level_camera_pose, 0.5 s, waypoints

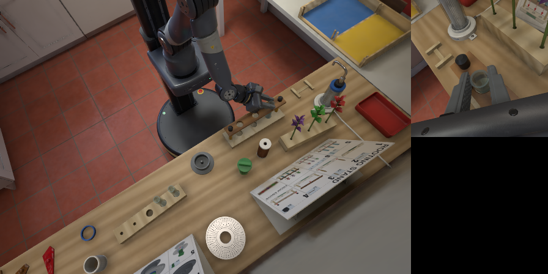R 185 880 526, 82 57 3, 4 1 -100, 25. Base. Camera 1815, -9 91 40, 100 10 0
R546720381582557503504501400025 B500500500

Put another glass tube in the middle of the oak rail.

R546720382582557503504501400037
